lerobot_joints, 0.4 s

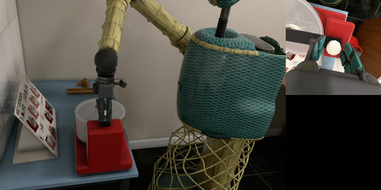R joints 128 -2 64 100 -52 -62 80, 574 255 289, 0 0 -100, -5 100 0, 56. Torso joints 610. Base. Camera 563 1140 861, -14 -87 -47, -99 10 9
{"j1.pos": 128.0, "j2.pos": -1.8, "j3.pos": 63.7, "j4.pos": 99.6, "j5.pos": -51.9, "j6.pos": -62.4, "j7.pos": 79.7, "grip.pos": 50, "t1.pos": 609.6, "forward.pos": 0.0, "left.pos": 0.0, "turn_left.pos": 0.0}

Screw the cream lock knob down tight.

{"j1.pos": 120.6, "j2.pos": 1.2, "j3.pos": 71.1, "j4.pos": 99.6, "j5.pos": -60.8, "j6.pos": -69.7, "j7.pos": 32.7, "grip.pos": 50, "t1.pos": 608.9, "forward.pos": 0.1, "left.pos": 0.0, "turn_left.pos": 0.0}
